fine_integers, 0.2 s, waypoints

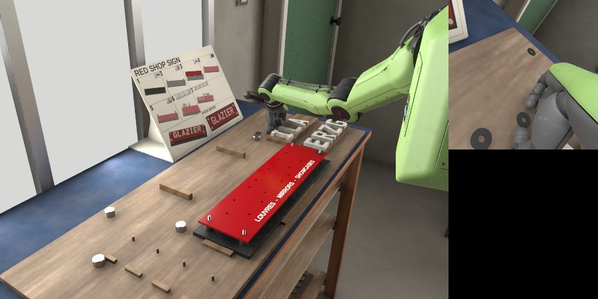R 483 -647 7, 0 0 -100, -2 -100 0, 18, tips 17 24 106, 17 70 107, 7 44 74, -10 40 66. Base. Camera 185 599 579, 32 -83 -45, -93 -36 1
48311,-64746,724,31392,-259,63,1793,1658,2383,10626,1705,6964,10691,658,4390,7397,-1012,4012,6594,0,0,0

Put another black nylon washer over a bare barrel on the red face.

48228,-64739,515,31433,-348,-60,1476,1758,2783,10625,1705,6664,10791,659,4390,7406,-1014,4010,6603,5,0,-1
